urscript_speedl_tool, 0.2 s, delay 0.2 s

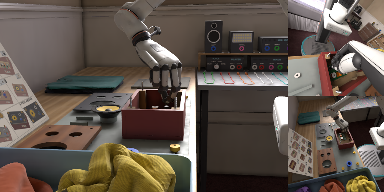R 71 266 1115, 5 100 5, 68 0 -73, 0, tips 21 59 176, 34 74 178, 9 75 178, -14 59 85, -30 57 77. Base. Camera 347, 0 23 97, 100 2 0

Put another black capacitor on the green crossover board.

speedl(in_tool([0.038, -0.048, -0.150, -0.01, -0.07, -0.65]), a=5)
rq_move(217)
set_thumb([0.000, 0.000, 0.000])
set_index([0.000, 0.000, 0.000])
set_middle([0.000, 0.000, 0.000])
set_ring([0.000, 0.002, 0.007])
set_little([0.000, 0.000, 0.000])
set_base([0.000, 0.000, 0.00])
